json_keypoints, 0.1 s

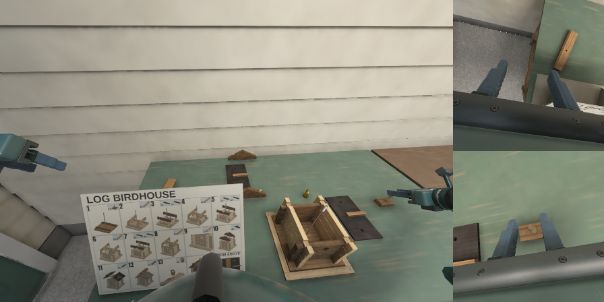R 431 -724 83, 70 0 -71, 0 -100 0, 34. L 428 423 328, 47 -1 -88, -2 -100 0, 63. Base. Head -5 38. Camera 115 -8 591, 78 -7 -62, -9 -100 0
{"right": {"points": [346.4, -724.3, 169.0, 430.5, -697.3, 83.3, 430.6, -751.4, 83.5]}, "left": {"points": [371.6, 424.2, 433.9, 427.1, 382.1, 327.8, 428.4, 464.6, 327.8]}, "base": [0.0, 0.0, 0.000], "head": [-0.088, 0.664]}

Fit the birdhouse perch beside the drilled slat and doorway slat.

{"right": {"points": [347.6, -724.4, 142.2, 432.4, -697.4, 57.2, 432.6, -751.5, 57.5]}, "base": [-0.1, -0.1, 0.000]}
